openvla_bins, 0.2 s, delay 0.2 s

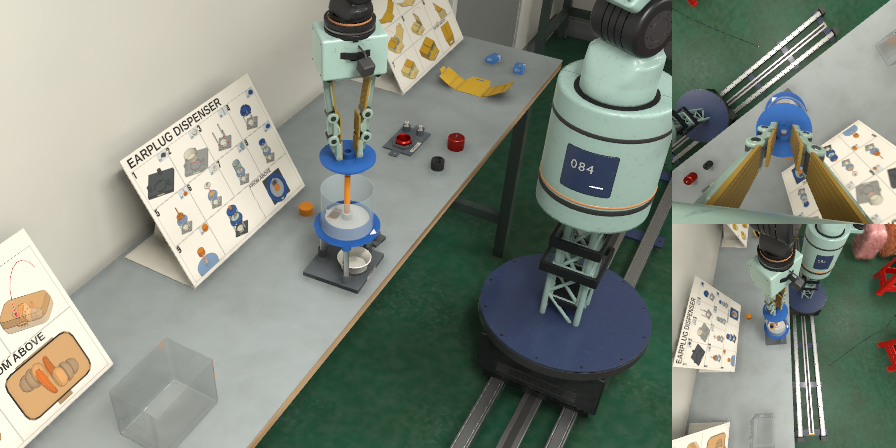R 23 -152 1543, 0 77 63, -97 15 -19, 27. Base. Camera 1141, 0 -78 -62

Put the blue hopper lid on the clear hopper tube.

128 129 129 128 128 128 23 128 128 128
